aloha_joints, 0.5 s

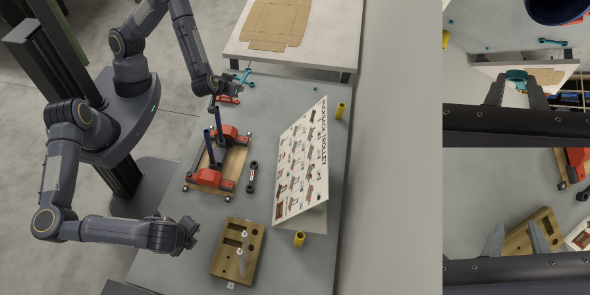R joints 68 83 88 76 99 -87 30, 505 -382 153, 4 38 -92, 38 85 37, 36. L joints -19 52 7 98 -75 80 -36, 504 179 276, 25 72 -65, -95 32 -1, 32. Torso joints 586. Base. Camera 787 -667 1095, -25 54 -80, 95 30 -10
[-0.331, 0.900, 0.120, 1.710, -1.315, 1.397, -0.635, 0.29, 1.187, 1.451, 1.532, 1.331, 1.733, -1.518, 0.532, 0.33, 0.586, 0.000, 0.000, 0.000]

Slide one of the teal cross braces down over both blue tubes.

[-0.546, 1.007, 0.194, 1.449, -1.107, 1.671, -0.640, 0.20, 1.187, 1.450, 1.533, 1.332, 1.733, -1.518, 0.532, 0.33, 0.586, 0.000, 0.000, 0.000]
